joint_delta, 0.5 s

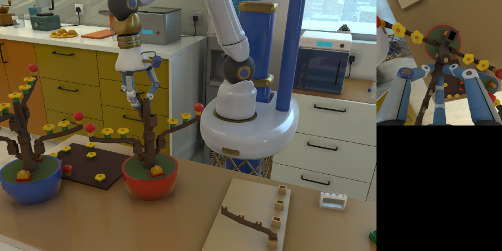R joints 54 17 34 96 -2 72 27, 455 -162 249, 1 14 -99, 67 -73 -9, 15, tips 0 -19 147, 12 9 145, -11 8 145. Torso joints 503. Base. Camera 1198 289 585, -84 -35 -42, -39 92 1

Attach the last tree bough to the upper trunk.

R500502502498498502487518t500494500i509504501m490504501 B500500500
